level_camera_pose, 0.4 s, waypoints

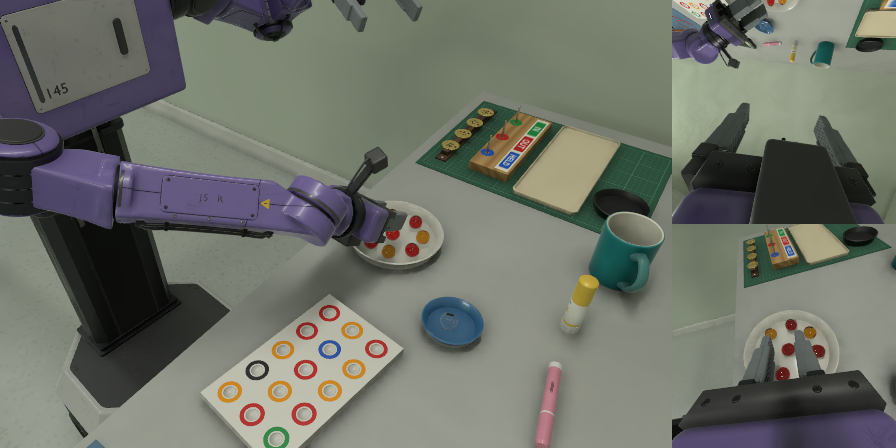R 82 546 659, 55 55 63, 75 1 -66, 31. L 81 306 866, 46 37 -81, 86 3 50, 94. Camera 612, 0 65 76, 100 0 0
R520637415555555563575501434031 L520576467546537419586503550094

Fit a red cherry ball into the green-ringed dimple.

R523646417555555562575500433031
